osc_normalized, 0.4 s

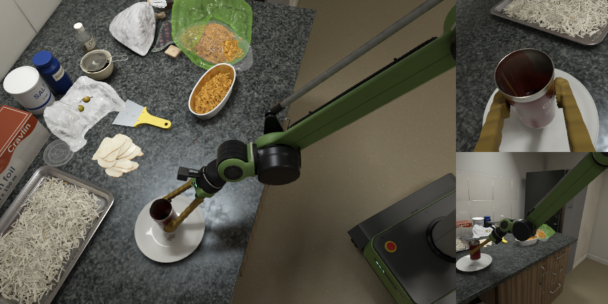R 984 -381 100, 77 -9 -63, -12 -99 0, 57. Camera 934 26 1025, -17 -47 -87, -89 46 -7

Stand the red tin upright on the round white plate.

[-0.001, 0.005, -0.173, 0.000, 0.000, 0.000, 0.13]
